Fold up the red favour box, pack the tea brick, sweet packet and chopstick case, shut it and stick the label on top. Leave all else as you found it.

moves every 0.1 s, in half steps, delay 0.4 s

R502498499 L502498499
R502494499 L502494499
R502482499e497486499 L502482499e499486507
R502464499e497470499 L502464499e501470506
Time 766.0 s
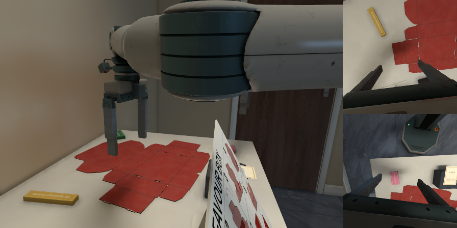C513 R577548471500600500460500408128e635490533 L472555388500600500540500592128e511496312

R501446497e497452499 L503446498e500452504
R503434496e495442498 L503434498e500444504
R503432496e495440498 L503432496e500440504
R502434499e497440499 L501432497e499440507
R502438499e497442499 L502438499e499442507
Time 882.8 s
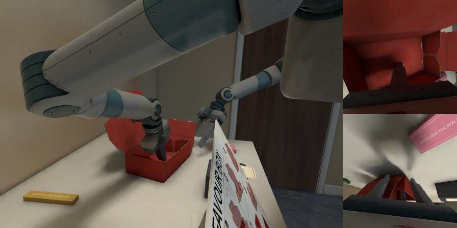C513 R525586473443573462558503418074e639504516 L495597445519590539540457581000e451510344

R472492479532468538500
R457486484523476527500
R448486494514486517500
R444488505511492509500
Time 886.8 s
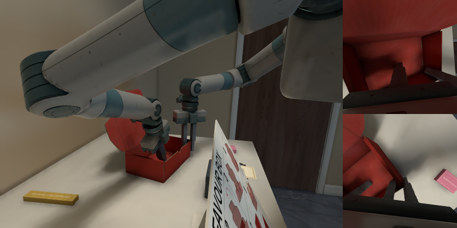C513 R519591465500600501594500534023e588513512 L495597445519590539540457581000e451510344

L502446506510494497500e487482482
R497500497500504500500 L503422519525486492500e488492461
R503500495500502500496 L504412533541478489500
L505412543552472485500
R503500497500500500496 L506418547558468482500
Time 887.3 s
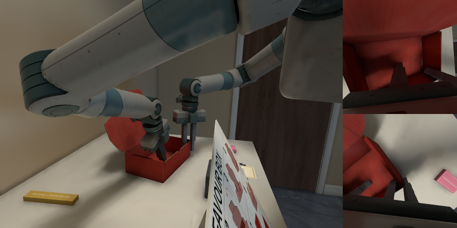C513 R519591464500600500594500534021e588513512 L495596445519590539539457581000e450510344

L504420554560468481500
L511430569558470482500
L521444587552472485500
L535472604538480489500e578600536
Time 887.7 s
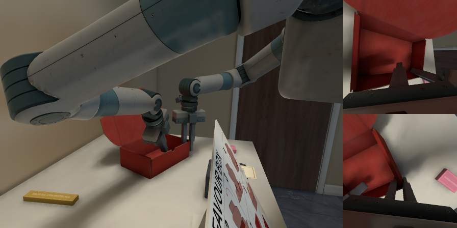C513 R519591464500600500594500533018e588513512 L495583451518579558527439574000e449511336

L545498609e568574574
L537508584
hold
hold
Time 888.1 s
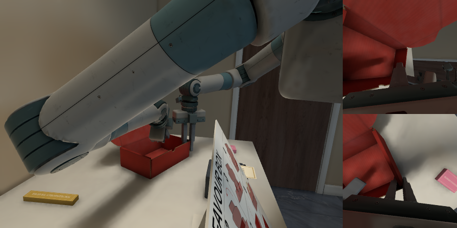C513 R519591464500600500594500533018e588513512 L497573462514557581510418556000e457527327

hold
hold
hold
hold
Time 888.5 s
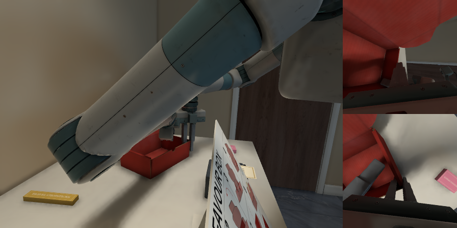C513 R519591464500600500594501533018e588513512 L502573474512552585507414551000e466536336

hold
L502498496
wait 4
L505504503500512500500
L509506511500522500500
L509508516500532500500
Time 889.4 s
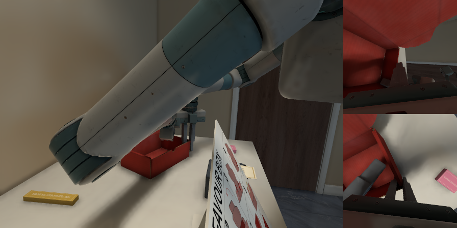C513 R519591464500600500594500533018e588513512 L502573474512551585507414551000e466536337

L507508518500534500500
L502514512500526500500
L500518506
L500524500
L500526497
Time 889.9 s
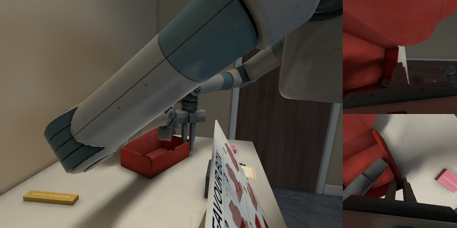C513 R519591464500600500594500533018e588513512 L503574476519551584511414550000e462531340

L500534497
L500542497
hold
hold
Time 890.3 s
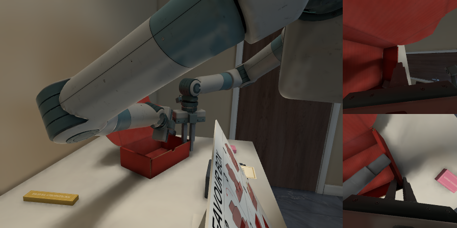C513 R519591464500600500594500533018e588513512 L504576477529551581517414548000e457522345

hold
hold
hold
hold
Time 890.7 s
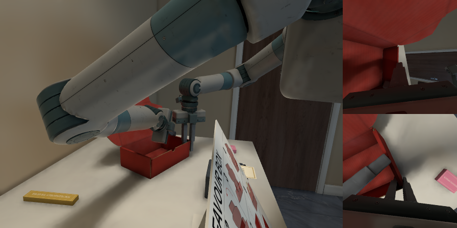C513 R519591464500600500594500533019e588513512 L504577477529548583516412545000e457522344

hold
L500500497e495488510
L496468493e483470501
L476452465e465454474
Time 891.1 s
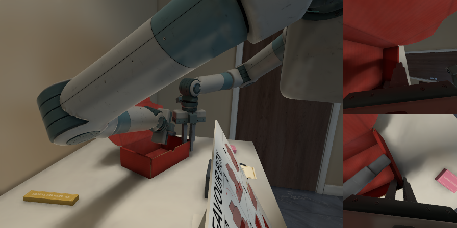C513 R519591464499600500594501533019e588513512 L504577477530548583516412545000e457522344

R503496497499500498513 L452444434494500505510e449434443
R507480496 L435440408488502510507e434396438
R509456495 L429438400476506518529e428356459
R506414498e494454518 L425438401461510525500e429312487
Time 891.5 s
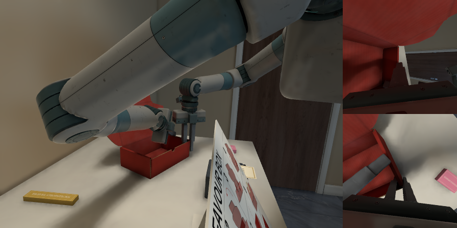C513 R519591464499600500595501533019e588513512 L504577477529549582516413547000e457521345

R507382499500502500540e491440523 L418444397449512533540e438288508
R512360505500520500540e494432526 L411452389443514535526
R519358510500540500531 L406458383442516533511
R527376514500560500500 L402460378442516531500
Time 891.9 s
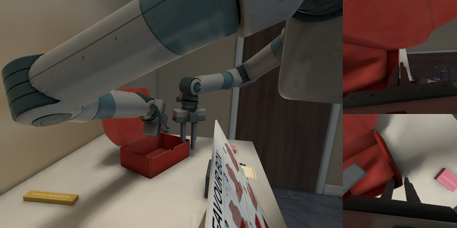C513 R519589464500600500595500533032e589512513 L495568466527555579520417552016e448509336

R530400517500566500500 L401462377441518529500
R524438513499552498500 L401464377441518529500
R515468508 L402472378438520529500e507400515
L409490386435522529500
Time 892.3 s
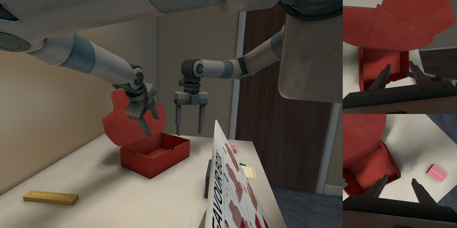C513 R521570465499600500597501525092e588502517 L481560450520578559537438570067e440478336

R503496500502504499500 L422508398435522526500
R502498499 L446514427450516519500
hold
R500498497500500500500
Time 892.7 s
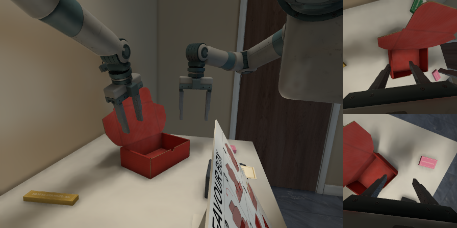C513 R524557467499600500600501496092e591497519 L466555431510595531551468580067e439459334

hold
hold
L500500497498500501500
R502500499
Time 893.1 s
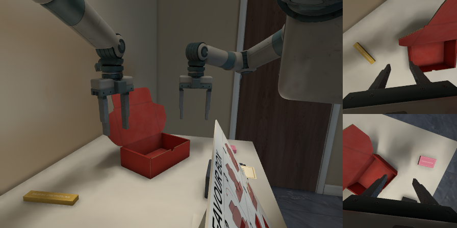C513 R524557468500600500600500494092e591497519 L455556419501600503561497579067e441452341

hold
L502498499
L502498499
R503498497
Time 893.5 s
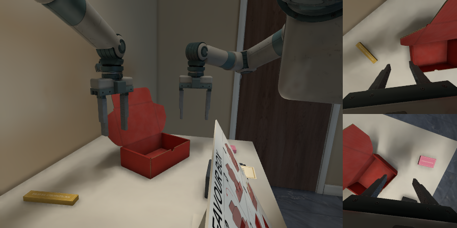C513 R524557468500600500600500494092e591497519 L455556418500600501561499579067e441452342

R505498496
hold
hold
hold
hold
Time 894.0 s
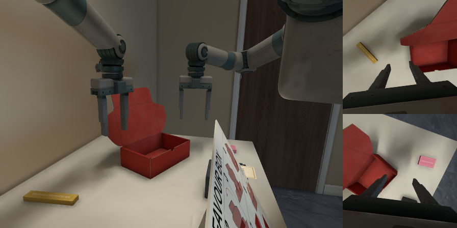C513 R525557468500600500600500494092e591497519 L455556418500600500561500579067e441452342

B500498503
B502492513
B504484529
B507475544
B509468557
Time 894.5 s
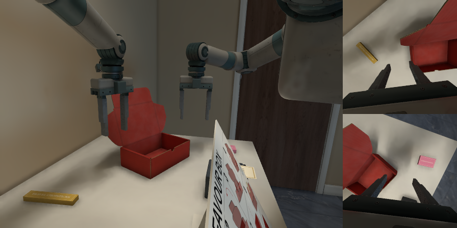C513 R525557467500600500600500494092e591497519 L455556418500600500561500579067e441452343

B511462566
B512458573
B513456577
B513457578
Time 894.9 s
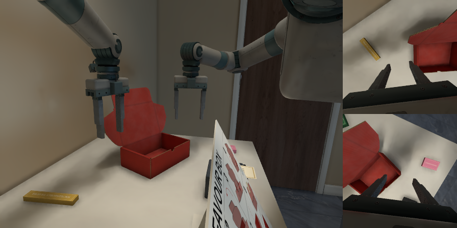C513 R518557467500600500600500503092e582497524 L453557412500600500554500584067e445452337

B512459574
B511463567
B509468557
B507475545
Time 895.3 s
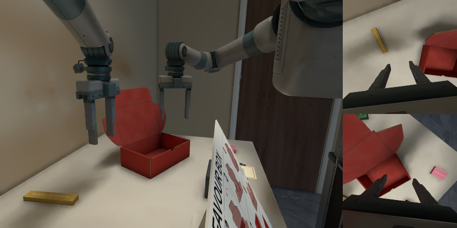C513 R502557467500600500597500524092e554497535 L450556399500600500535500594067e457452324

B504483531
B502492515
R503496495
hold
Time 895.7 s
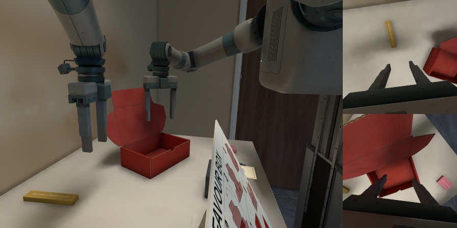C513 R488557463500600500591500541092e526497540 L449557387500600500517500598067e471452314

hold
hold
hold
R501458516
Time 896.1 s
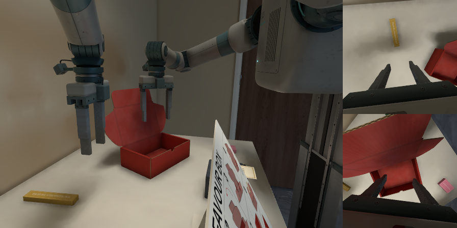C513 R486557462500600500590500545092e517497540 L450556384500600500513500599067e476452311

R499414531
R496378547
R494368556
R485370564e519410537
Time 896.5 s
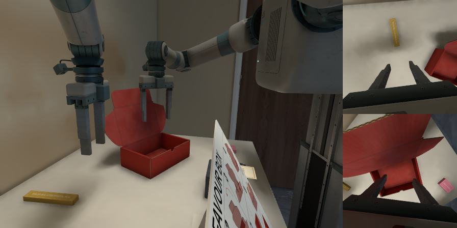C513 R486557462500600500590500544092e517497540 L450557384500600500513500599067e475452312

R476376571e523404537
R460392582e529414535
R445412591e530434531
R428444598
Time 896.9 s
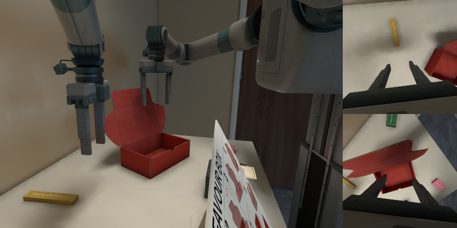C513 R485539469499600500590501544092e519488544 L450556384500600500513500599067e475452312

R417476602500502500500
R410510600
R408538596
R410564587
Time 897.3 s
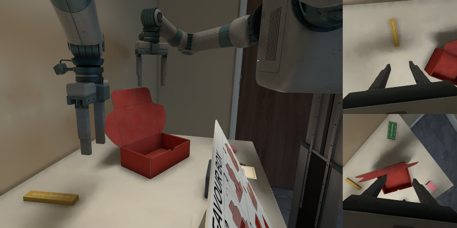C513 R478523482500600500590500545092e524475550 L450557384500600500513500599067e475452312

R413580581
R418592574
R419600570
R424608565
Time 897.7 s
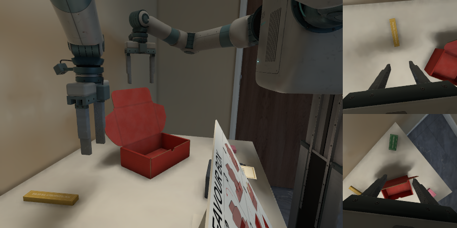C513 R464524497501600499590500544092e527473553 L450556384500600500513500599067e475452312

R428614560
R433618557
R437622554
R442624551
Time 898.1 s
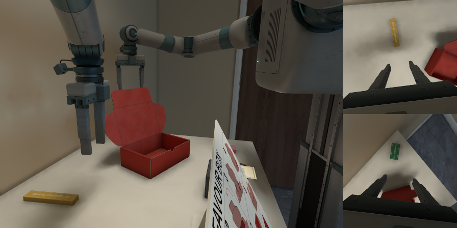C513 R451538509501600499590500544092e525478551 L450556384500600500513500599067e475452312

R446628548
R449630546
R455624543
R468594528
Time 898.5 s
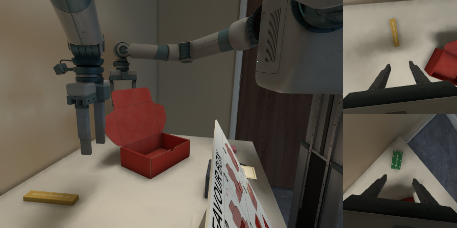C513 R440556519501600499590500544092e521486547 L450556384500600500513500599067e475452312

R484554515
hold
hold
hold
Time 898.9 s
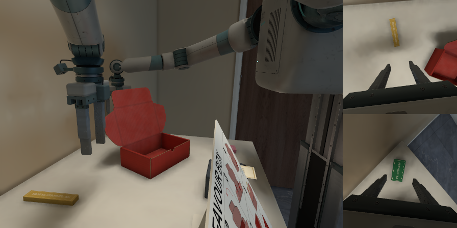C513 R431576526501600499590500544092e516494540 L450556384500600500513500599067e476452312

hold
hold
hold
R501498496
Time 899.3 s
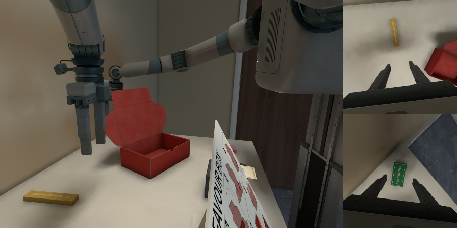C513 R430580528500600500590500544092e514497537 L450556384500600500513500599067e476452312

R501496494
hold
hold
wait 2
R497524496500502500496
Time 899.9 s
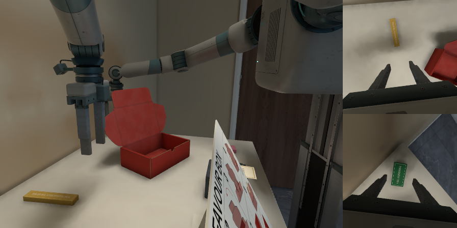C513 R430581527500600500590500544092e514497537 L450556384500600500513500599067e476452312

R493552497
R491570496
R493572497
R498564498
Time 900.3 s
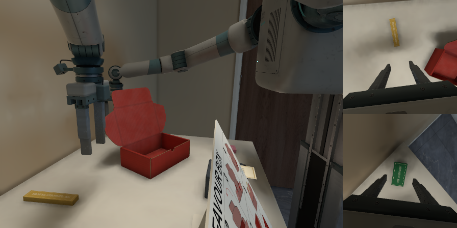C513 R430581527500600500590500544091e514497536 L450556384500600500513500599067e476452312

R502556498
R504538499
hold
R502506498
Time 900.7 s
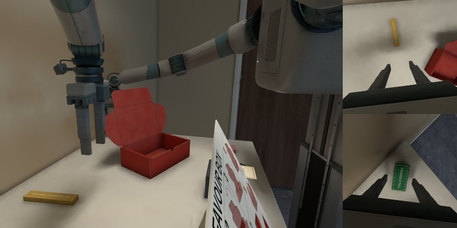C513 R428591527500600499590500543088e511502532 L450557384500600500513500599067e476452312

R502500498502502500467
hold
hold
R502496500500500500500
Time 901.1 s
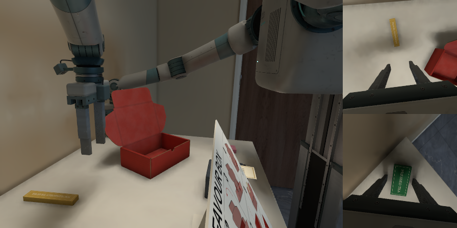C513 R428597527500600500590500543088e511505529 L450556384500600500514500599067e476452312

hold
hold
R504496497
hold
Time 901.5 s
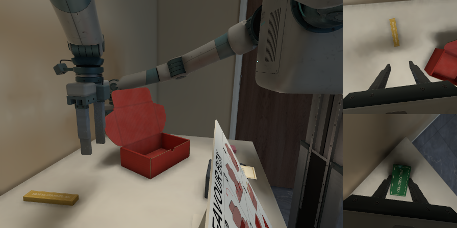C513 R428598527501600500591499542058e510505528 L450556384500600500513500599067e476452312

R504492497
R504478497
R502460500
R502444500
R502440498e498470513
R504454497
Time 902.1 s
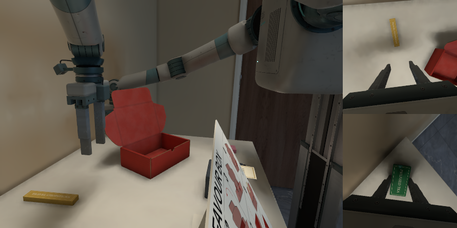C513 R428598527500600500590500543058e510505528 L450557384500600500513500599067e476452312

hold
hold
hold
hold
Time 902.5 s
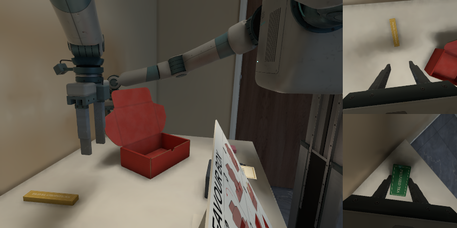C513 R428591527500600500590500543058e511503531 L450556384500600500513500599067e476452312

hold
hold
R504494497
hold
hold
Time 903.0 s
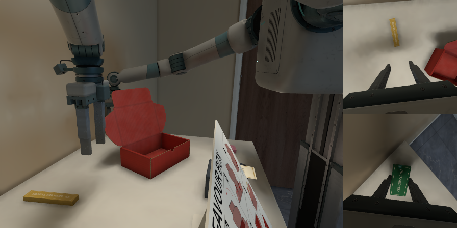C513 R428588527500600500591500543058e511500532 L450557384500600500513500599067e475452312

hold
R528458507500498502500
R555422514
R578388525500496502500
R588376527500496500500
R590372526500494498500
R588372525500494498500e571438568
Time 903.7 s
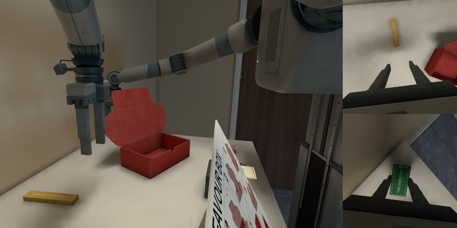C513 R430586527500600500590500543058e512500533 L449557384500600500513500599067e476452312

R586370525500494498500
R584368525500494498500
R584368525498494498500
R582366524498494498500
